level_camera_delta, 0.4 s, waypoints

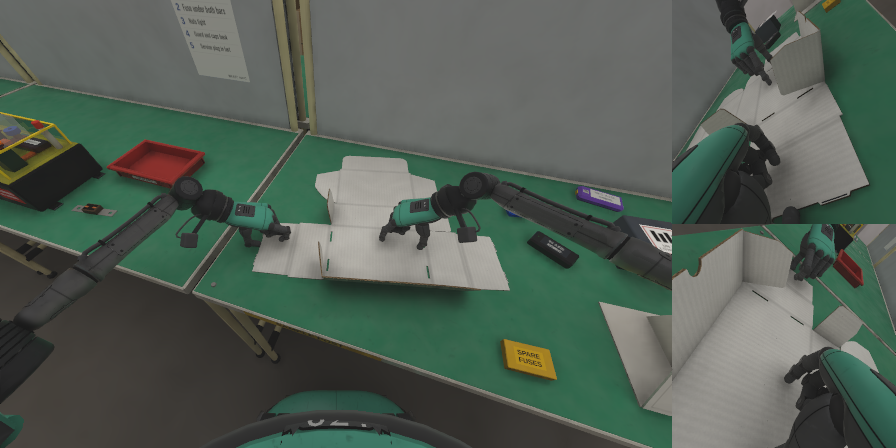R 162 513 366, 0 100 1, -97 0 25, 53, tips 16 0 124, 15 92 125, 6 44 74, -10 40 66, -22 39 59. L -160 526 368, 19 98 3, -98 19 -10, 30, tips 16 -15 108, 16 -76 108, 6 -44 74, -10 -40 66, -21 -39 59. Base. Head 0 46. Camera 529, 0 77 63, 100 0 0

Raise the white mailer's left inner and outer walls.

R505518498498499499485t500503500i500496501m500500501r500500500l500500500 L532459499500499499485t500492496i500500500m500500500r500500500l500500501 B500500500 E500500
